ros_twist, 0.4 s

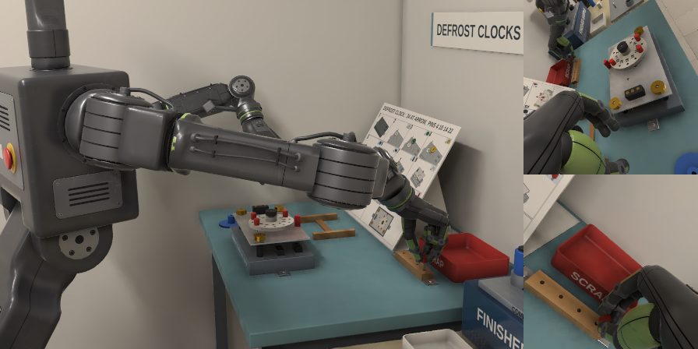R 620 -276 49, 8 1 -100, 96 -29 7, 2, tips 15 38 124, 24 55 125, 6 53 125, -10 43 56, -22 42 51. L 558 193 126, 0 0 -100, 8 100 0, 35, tips 15 -22 125, 24 -72 125, 7 -72 125, -10 -40 66, -21 -39 60. Base. Camera -305 -1091 514, 54 80 -24, 82 -57 -3

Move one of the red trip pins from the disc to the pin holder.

right_twist: {linear: {x: 0.000, y: 0.000, z: -0.013}, angular: {x: 0.00, y: 0.00, z: 0.00}}
right_gripper: {position: 0.000}
right_thumb: {thumb_x: 0.000, thumb_y: 0.000, thumb_z: 0.000}
right_index: {index_x: 0.000, index_y: 0.000, index_z: 0.000}
right_middle: {middle_x: 0.000, middle_y: 0.000, middle_z: 0.000}
right_ring: {ring_x: 0.000, ring_y: 0.000, ring_z: 0.000}
right_little: {little_x: 0.000, little_y: 0.000, little_z: 0.000}
left_twist: {linear: {x: 0.000, y: 0.000, z: 0.000}, angular: {x: 0.00, y: 0.00, z: 0.00}}
left_gripper: {position: 0.036}
left_thumb: {thumb_x: 0.000, thumb_y: 0.000, thumb_z: 0.000}
left_index: {index_x: 0.000, index_y: 0.000, index_z: 0.000}
left_middle: {middle_x: 0.000, middle_y: 0.000, middle_z: 0.000}
left_ring: {ring_x: 0.000, ring_y: 0.000, ring_z: 0.000}
left_little: {little_x: 0.000, little_y: 0.000, little_z: 0.000}
cmd_vel: {linear: {x: 0.000, y: 0.000}, angular: {z: 0.000}}
